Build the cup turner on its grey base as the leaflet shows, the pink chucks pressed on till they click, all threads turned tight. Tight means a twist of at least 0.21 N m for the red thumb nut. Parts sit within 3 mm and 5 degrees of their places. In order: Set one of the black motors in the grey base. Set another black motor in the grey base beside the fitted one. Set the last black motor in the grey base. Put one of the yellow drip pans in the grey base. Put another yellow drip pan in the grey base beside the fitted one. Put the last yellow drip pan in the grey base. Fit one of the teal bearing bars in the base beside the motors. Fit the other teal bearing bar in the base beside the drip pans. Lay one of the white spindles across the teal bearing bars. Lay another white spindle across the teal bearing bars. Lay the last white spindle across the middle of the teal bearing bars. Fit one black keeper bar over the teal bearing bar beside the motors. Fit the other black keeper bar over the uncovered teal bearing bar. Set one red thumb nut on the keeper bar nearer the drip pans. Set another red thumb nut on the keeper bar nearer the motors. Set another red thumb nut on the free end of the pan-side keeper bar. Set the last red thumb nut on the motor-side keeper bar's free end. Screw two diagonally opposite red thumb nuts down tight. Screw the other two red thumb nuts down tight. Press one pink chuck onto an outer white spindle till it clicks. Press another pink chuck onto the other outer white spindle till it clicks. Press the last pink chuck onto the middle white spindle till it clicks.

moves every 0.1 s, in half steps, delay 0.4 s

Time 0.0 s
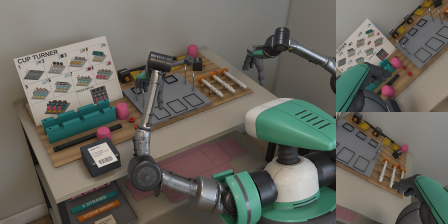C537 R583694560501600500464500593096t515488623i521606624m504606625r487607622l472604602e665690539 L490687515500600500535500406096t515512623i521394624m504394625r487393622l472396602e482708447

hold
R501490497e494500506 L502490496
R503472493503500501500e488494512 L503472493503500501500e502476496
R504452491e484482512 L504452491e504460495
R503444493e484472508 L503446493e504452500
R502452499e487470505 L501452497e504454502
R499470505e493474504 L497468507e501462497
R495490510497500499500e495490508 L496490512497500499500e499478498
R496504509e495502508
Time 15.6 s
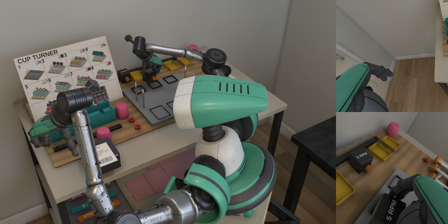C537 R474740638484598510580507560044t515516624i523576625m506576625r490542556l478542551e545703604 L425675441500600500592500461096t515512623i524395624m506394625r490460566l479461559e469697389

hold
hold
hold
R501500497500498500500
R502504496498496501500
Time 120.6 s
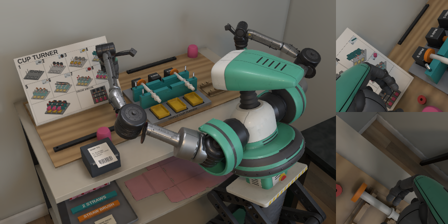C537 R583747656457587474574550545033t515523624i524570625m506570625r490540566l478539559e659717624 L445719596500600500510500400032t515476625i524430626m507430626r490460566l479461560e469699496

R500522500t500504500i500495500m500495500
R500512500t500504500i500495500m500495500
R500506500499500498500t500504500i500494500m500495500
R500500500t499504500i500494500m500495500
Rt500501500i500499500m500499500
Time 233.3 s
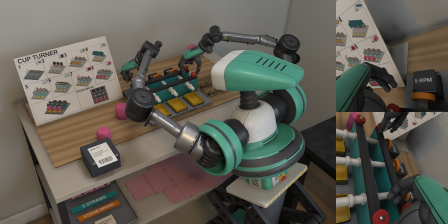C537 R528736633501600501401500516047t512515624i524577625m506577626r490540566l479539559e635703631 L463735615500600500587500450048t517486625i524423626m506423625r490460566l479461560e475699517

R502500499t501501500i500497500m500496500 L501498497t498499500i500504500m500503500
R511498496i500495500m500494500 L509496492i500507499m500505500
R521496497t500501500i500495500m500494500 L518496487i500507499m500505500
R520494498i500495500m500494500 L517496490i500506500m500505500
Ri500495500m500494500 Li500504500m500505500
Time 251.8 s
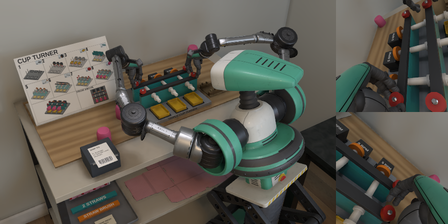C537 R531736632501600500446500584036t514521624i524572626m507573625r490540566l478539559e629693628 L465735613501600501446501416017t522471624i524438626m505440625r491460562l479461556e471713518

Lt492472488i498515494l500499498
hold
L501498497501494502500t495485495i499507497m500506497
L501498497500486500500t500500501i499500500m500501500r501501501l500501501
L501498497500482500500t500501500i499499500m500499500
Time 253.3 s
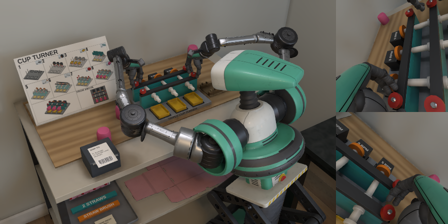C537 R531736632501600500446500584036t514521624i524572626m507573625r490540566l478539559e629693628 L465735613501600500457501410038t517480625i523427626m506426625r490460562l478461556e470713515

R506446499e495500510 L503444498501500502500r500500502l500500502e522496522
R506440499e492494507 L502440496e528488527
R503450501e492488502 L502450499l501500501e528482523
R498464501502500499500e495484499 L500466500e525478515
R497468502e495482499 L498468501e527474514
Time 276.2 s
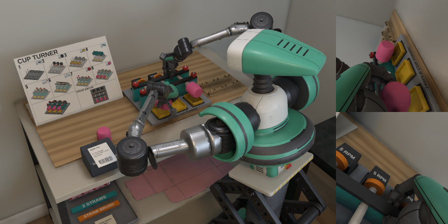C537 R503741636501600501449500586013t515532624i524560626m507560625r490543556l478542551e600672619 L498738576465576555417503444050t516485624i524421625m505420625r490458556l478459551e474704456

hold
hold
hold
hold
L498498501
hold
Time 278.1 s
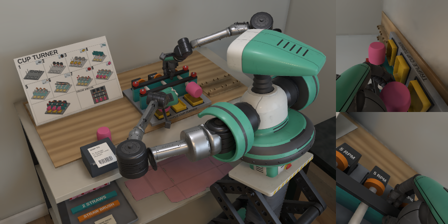C537 R503741636501600501449500586013t515532624i524560626m507560625r490543556l478542551e600672619 L496744582463568563414501449050t516485624i524421625m505420625r490458556l478459551e473705460

Rm497474485 L496500505
L490500515
L486498523
L488498523500504500500
R501498495 L489498521500506500500
R504498491 L486498523501508502500
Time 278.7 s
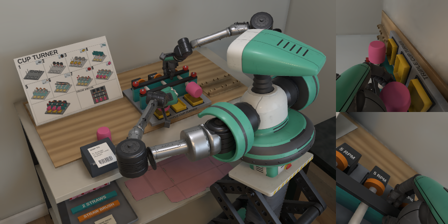C537 R503741636501600501449500586013t515532624i524560626m507560625r490543556l478542551e600672619 L495744583463568563414501449050t513485624i525421625m507419625r490457556l478459551e472706461

R504498488t508548469i494469484m497473484 L481500527501508502500t506445475m498529489
R507498484 L479502531503508501500
R507500484i494469485m497471483 L477502532503506501500
hold
R499502505500500500500 L501502502500498500500 B500500500
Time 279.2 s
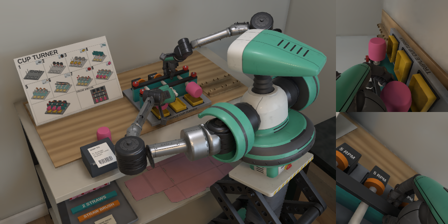C537 R504741635500600501449499586013t516534624i525562626m507562626r490543556l478542551e600672619 L494743586466569564412500453050t519485624i525421625m508420625r490457556l478459551e472706464

hold
hold
Ri494470485m498472484
hold
R501502502497500499500 L496502509501498502500t500444475m499527491
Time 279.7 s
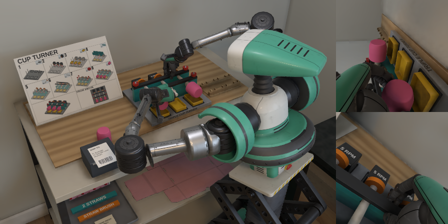C537 R504741635500600502449498586012t516535623i524562627m507563626r490543556l478542551e600671619 L494743587468569565410500456049t523486624i524421625m507422624r490457556l478459551e471706465

R499502503496500498500 L492502514503494501500
R498502504496500498500 L488504519503490501500
Rt507547468 L484504524503488501500
R498504504497500499500 L482506525503490501500
hold
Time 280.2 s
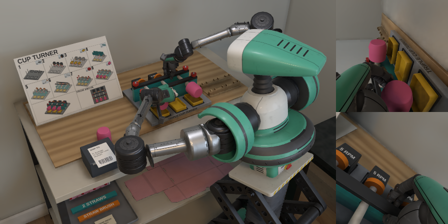C537 R504741635500600501449499586013t516535623i525562627m506563626r490543556l478542551e600672619 L494743587467569564411500455049t524486624i524421625m506422624r490457556l478459551e471706465

hold
hold
hold
L485506518
L486506515
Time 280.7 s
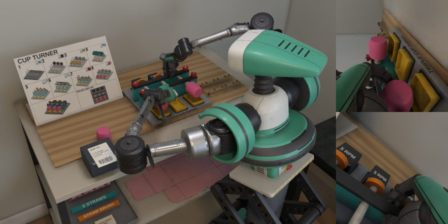C537 R504741635501600500449500586012t515535623i525562627m506563626r490543556l478542551e600672619 L493743588464568563413501450048t525486624i525421625m506423624r490457556l478459551e471706466

hold
hold
L488506514
L488506512
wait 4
L483506522
L477506532501500502500
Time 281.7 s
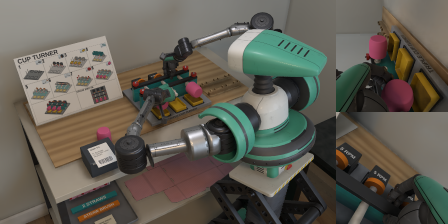C537 R504741635501600500449500586012t516535623i525562626m506562626r490543556l478542551e600672619 L493743588464568563414501450048t525486624i525421625m506424624r490457556l478459551e471706465

R498502501 L472506538501502502500
R499504498 L467506543503504501500
R501504495 L463508548504504502500
R496506509 L501504502499498498500
R498506508499500498500
Ri494471486m499474485
Ri495474487m499477487 L506494499500498500500
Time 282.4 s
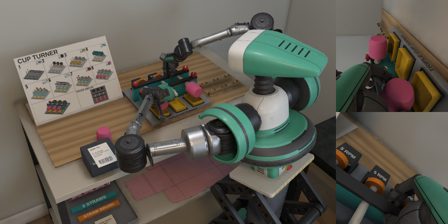C537 R504741635501600501449500586012t516535623i525563627m506563627r490543556l478542551e600672619 L492744590466569564412500453046t530484624i525423625m506424623r490457556l478459551e471707469

hold
L500494504
R501504506501500502500 L493492516501498502500
L485492525504496502500
L482492532504494502500t495449476
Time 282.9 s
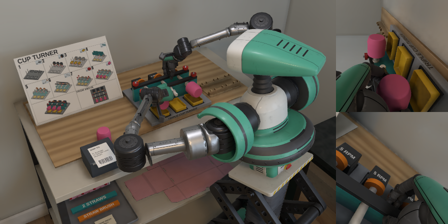C537 R503741636501600500449501586013t515532623i523560626m506560626r490543556l478542551e599672619 L492744590466570563412500452043t527482624i523425625m505423624r490457556l478459551e471707468

R502506503 L480490533504494502500
Rt509550466m498475486 L480492528
hold
Rt509548467i496470486m498473485 L480492526
hold
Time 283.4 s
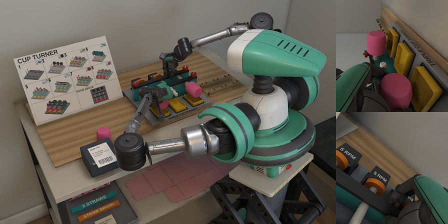C537 R503741635500600501449500586013t515534623i522562626m506562626r490543556l478542551e600672619 L491744592464570562413500450043t531482623i525425625m507424623r490457556l478459551e470707471

hold
hold
L485492521
L485492518
hold
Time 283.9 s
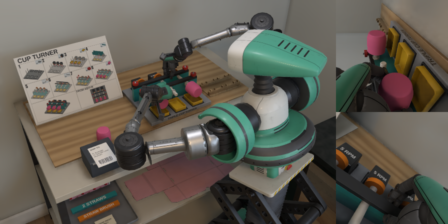C537 R504741636500600501449499586012t516535623i525562626m506562626r490543556l478542551e600672619 L491744593464569563413500451043t531482623i525425625m507424623r490457556l478459551e470707471

hold
L487492517
hold
L489492516
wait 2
L482492525
L476492533503496501500
L473492540504500502500
R502506499 L468492545504500502500
R505506492 L467492546504502502500
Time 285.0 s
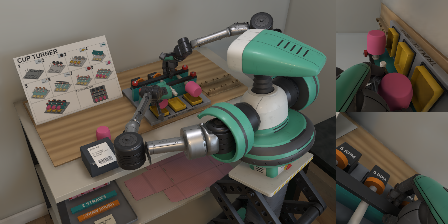C537 R503741636500600501449499586012t516535623i525562626m506562626r490543556l478542551e600672619 L491744593464569563413500450043t531482623i525425625m506424623r490457556l478459551e470707471

R507506484t507543471i493466484m498468482 L467492546505502501500
R509506480 L469492542505502501500e497498530
R512506477 L481484535505504501500t489455479i496526493m500510497
R512506474 L485480533507506503500
R514506473 L482480536507506503500
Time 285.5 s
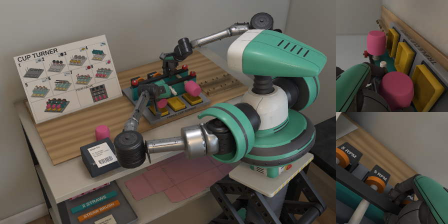C537 R503741637500600502449498586012t516538622i525566627m507566627r490543556l478542551e600672619 L487745598467570564411500454031t535476622i525424625m506437620r490457556l478459551e470709475

R512506474496498498500
R501500502500500500500 L503498501500500500500t485459481m499507499
hold
hold
Ri494467485m498469483 L507494503500500500500
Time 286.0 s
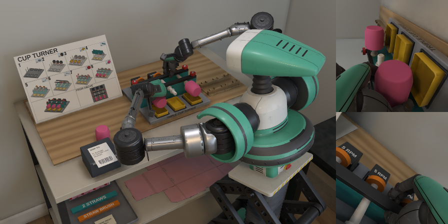C537 R504741636499600503450497586012t517542621i526570628m507570628r490543556l478542551e601672619 L485746600471570565409500459024t539473620i523428624m507439618r490457556l478459551e470709478

hold
hold
R500500493496498498500t507543470 L503490510503496501500
R498500489493496497500 L500484516504490502500t491459481m499509496
R496500486 L498480520505486501500
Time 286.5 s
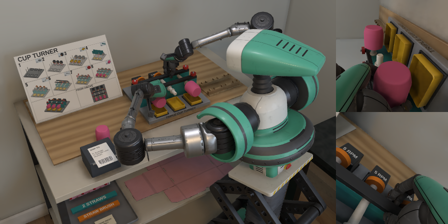C537 R504741637499600503450497587012t516538622i524566627m507565627r490543556l478542551e601672619 L485746600470570565409500458025t534472621i521428624m506438620r490457556l478459551e470709477

R495500484495496499500 L497478525508486502500t489459481
L496476524508488502500
Rt507542471i495464483m498467481
hold
hold
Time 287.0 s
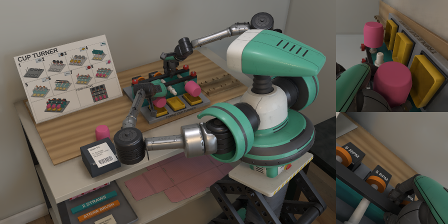C537 R504741637501600501449499586012t516539622i523566627m506566627r490543556l478542551e601672619 L485746600465570563412500452025t534473621i522429623m506438619r490457556l478459551e470709478

hold
hold
L502476515
L503476512
hold
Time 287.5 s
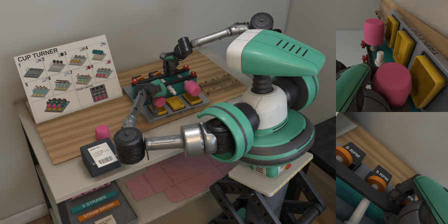C537 R504741638501600501450499586012t516539622i524566627m506566627r490543556l478542551e600672619 L485746601464569563413500450025t530474622i523430623m506437619r490457556l478459551e470709478

hold
L505476509
L507476508
hold
hold
L501476518503498501500
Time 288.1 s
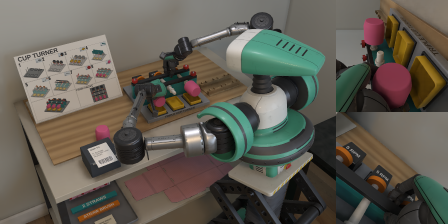C537 R504741638501600501450499587012t516538622i524566627m506566627r490543556l478542551e600672619 L485746601464569563413500450025t529474622i523430623m506437620r490457556l478459551e470709477

L495476526
R497500476 L491474531503500501500
R498500473 L487474536504502502500
R498500469 L484476540505504501500t493457479i498519495m500509498
R502498499500500500500 L503498501500500500500
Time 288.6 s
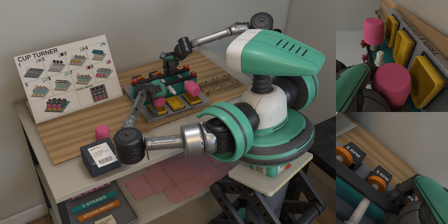C537 R504741638501600502450499587012t516539622i524567627m506566627r490543556l478542551e600672619 L484746602465569563413500451026t529474622i523430623m506437619r490457556l478459551e470709478

R500498500
hold
Ri494466485m498470483
Lt497459480i499521494m499510496
hold
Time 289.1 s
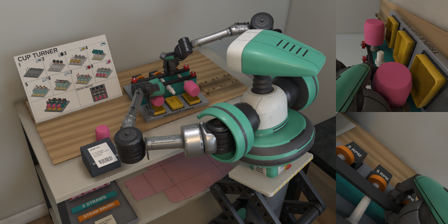C537 R504741639501600502451498587012t517538622i524566627m506565627r490543556l478542551e600672619 L484747602467569564411500454025t527473622i522429624m507437620r490457556l478459551e470710479

R500498493 L505494504
R497498488498496501500 L500490512501498502500
R496500481 L495486522
R495500475496494500500t506543470 L491482531504496502500
R491500470t506542471i494464483m497468481 L486478539505494501500
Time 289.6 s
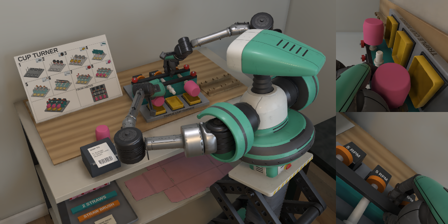C537 R505741639501600502451499587012t517538622i525566627m507565627r490543556l478542551e601672620 L484747602466570563412500453025t526473622i521429623m506437621r490457556l478459551e470710479

R491500470494494501500 L483474545507492503500
R501500502500500500500 L501500502500500500500
L503500498
hold
Ri495466484m498469483
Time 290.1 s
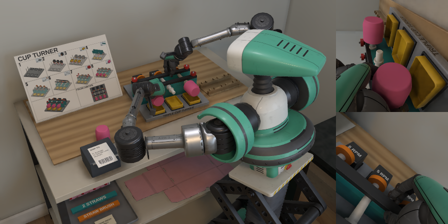C537 R505741639501600502451498587012t516541621i523569628m506568628r490543556l478542551e601673620 L483747604466570562412500452024t528474622i522432623m508438619r490457556l478459551e470710481

hold
hold
R498500489497498499500 L499492510500496500500
R496500477496496500500 L493486520503494501500
R493500469 L490480529505492501500
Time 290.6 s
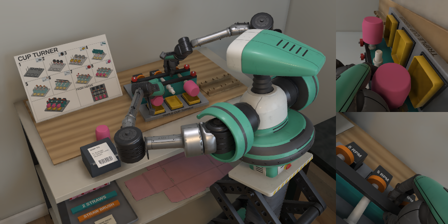C537 R505741640501600503451498587012t517538622i524566627m506565627r490543556l478542551e601673620 L483747604466570563412500453024t526473622i522430623m507437621r490456555l478458551e470710481

R491500466496494500500i495463483m499467481 L484472540507492503500
R491500466 L484470540507492503500
R491500466
R500500500500500500500 L502500499500500500500
hold
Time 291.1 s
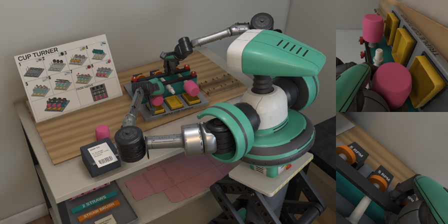C537 R505741639501600503451498587012t516541621i523569627m505568628r490543556l478542551e601673620 L482747605465571561413499451024t527473621i523431623m508437621r490457556l478458551e470710482

hold
Ri495465484m498469482
hold
R499500487497498499500 L504492507
R496500474496494500500 L501486513503494501500
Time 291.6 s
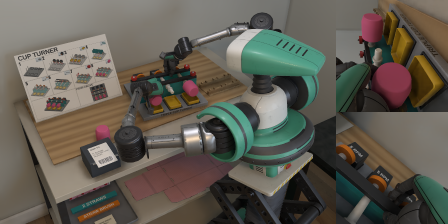C537 R505741640501600504452498587012t518538622i524567627m506565627r490543556l478542551e600673620 L481747605466571562412499452024t525472622i522431623m507437621r490456556l478459551e470711482

R494500466494492501500 L500478519505494501500
R492500460494492501500i495463483m498467481 L498472524508492502500
R491500461 L499468529508492502500
R491500461
hold
R502498499500500500500 L502498499500500500500t497459480i498517496
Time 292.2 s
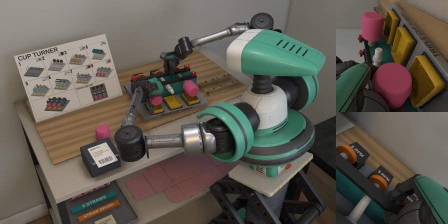C537 R505741640501600503451498587012t517540622i523569627m506567628r490543556l478542551e601673620 L481747605465571561413499451023t525472622i522431623m507437621r490457556l478459551e470711482

hold
L504496500
Ri495464484m499469482 Li499520494
hold
Lt499472490i499513497m499507498
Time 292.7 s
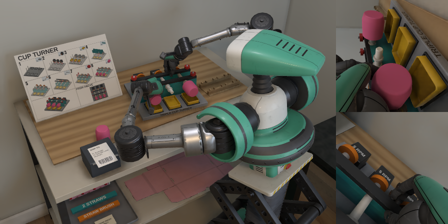C537 R505741640501600504452497587012t518539622i524567627m506565627r490543556l478542551e601673620 L481747606466571562412500452024t524472621i522430624m507437621r490456556l478459551e470711482

R500498493 L504494500t500493499i499503500m500502500
L503492498t500501500i499499500m500499500
L503492498i499499500m500498500
L503492498t500500499i499499500m500498500r500499500
L504494495t500501499i500498500m500497500
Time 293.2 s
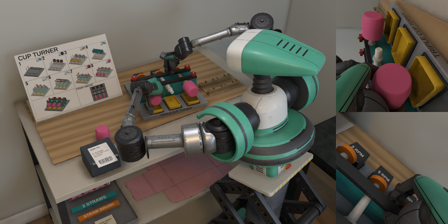C537 R505741640501600503451498587012t518539622i524567627m505565627r490543556l478542551e601673620 L481747605465571561413499451024t523473622i523430623m507437621r490456556l478458551e470711483

Lt497507501i500492501m500490502r500501502l500501501
L501496495t494515502i501483501m499480503r500501503l500501504
L501496495t491523502i501481501m499479503r500503506l500501503
Lt494516501i501488500m499485502r500500504l501501505
Lt497506500i500497500m499488501r500502505
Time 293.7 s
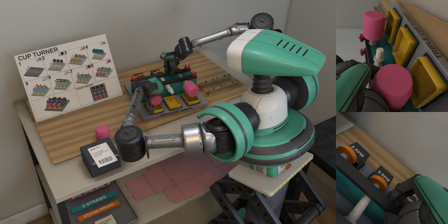C537 R505741640501600503451498587012t518538622i524567627m505565627r490543556l478542551e601673620 L481747605465571561413500450033t524478622i523427624m507433621r490456556l478459551e470711482

L500498500m499490501l501501504
L502496496m499491501r500501503l500500502
L507492489500504500500m498492501
L509490480500508500500l500500501
L511490475500510500500m500501500
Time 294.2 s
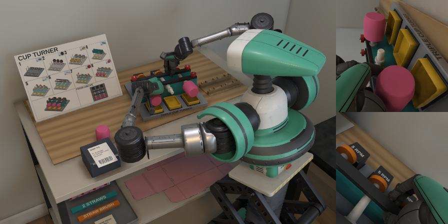C537 R505741640501600503451498587012t518538622i524567627m505565627r490543556l478542551e601673620 L482746604464571561413499450074t515499624i524408625m507412624r490459564l479461557e470711481

L512488474502510499500m501505500
L514490473502510499500
L514492473500510500500
L512494474500510500500
L512494477500508500500
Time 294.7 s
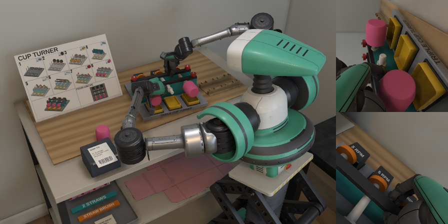C537 R505741640501600503451498587012t518538622i524566627m505564627r490543556l478542551e601673620 L484744601468570563411499455077t515498624i523408625m506405625r490459566l479461560e470710477

L507498484
L503498493500502500500
hold
Rt504543470i495466484m499471483
Lt500497500i500502500m500501500
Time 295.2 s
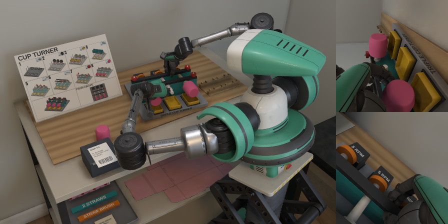C537 R505741639501600503451498587012t518538622i524566627m505564627r490543556l478542551e601673620 L487743595473570566407500462075t515498624i523408625m506408626r490459566l479461560e470711472

L501500497t500494500i500506500m500505500
L502500496500498500500t500494500
L501500495t500494500i500505500m500505500
L502500496500498500500t500495500i500505500m500505500
Lt500499500i500505500m500505500
Lt500501500i500505500m500505500
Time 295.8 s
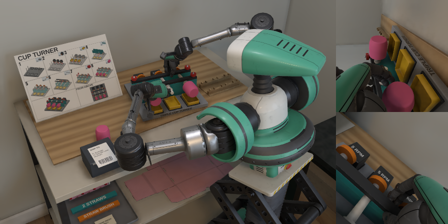C537 R505741639501600503451498587012t518538622i524566627m506564627r490543556l478542551e601673620 L487743594473570566407500463067t515494624i523412625m506411626r490459566l479461560e470711472

L502498499i500505500m500505500
Li500505500m500505500
Li500505500m500506500
Li501500500m500506500
Li500499500m500506500
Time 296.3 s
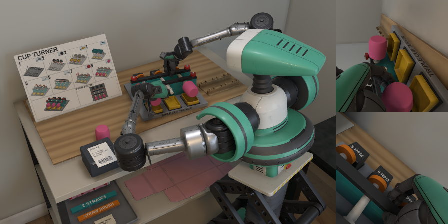C537 R505741639501600503451498587012t518538622i524566627m506564627r490543556l478542551e601673620 L488743594472570566408500461058t515492624i523420625m506419626r490459566l479461560e470711471

Lt501482499i499507499m500506498r500500499l500500499
Lt503460492i498518496m499516494r500500497l500500497
L501500497t505443480i498527492m499525489l501500497
L502500492t506443479i498528492m499527489r500500497
L504500488t506442477i497530490m499529487r500500497l501499498
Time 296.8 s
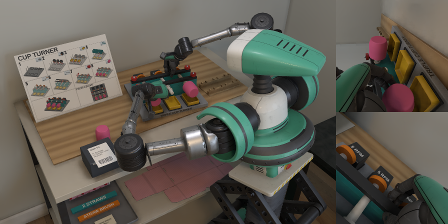C537 R505741639501600503451498587012t518538622i524566627m506564627r490543556l478542551e601673620 L488743594472570566408500462055t515494624i524423625m506425626r490459566l479461560e470711471

Li496530491l500500498
Lr500500497l500500498
Ri494467485m498472484 Ll500500498
Lr500499497l500499498
Lt507445481i498528492m500527490r500500498
